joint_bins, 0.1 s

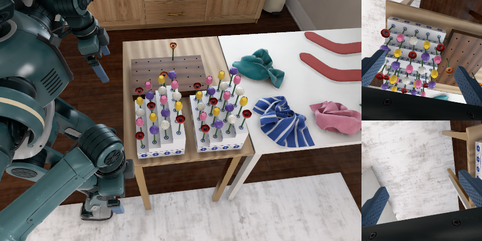R joints -7 98 26 125 -72 100 -141, 314 -363 318, 0 0 -100, 0 100 0, 110. L joints 119 16 -80 123 -67 93 -71, 272 8 373, 19 0 -98, -2 100 0, 109. Torso joints 402. Base. Camera 418 -599 945, 9 55 -83, 99 -11 3

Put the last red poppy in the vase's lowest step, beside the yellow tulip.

128 128 128 128 128 128 128 255 130 124 130 126 130 128 131 254 128 128 128 128
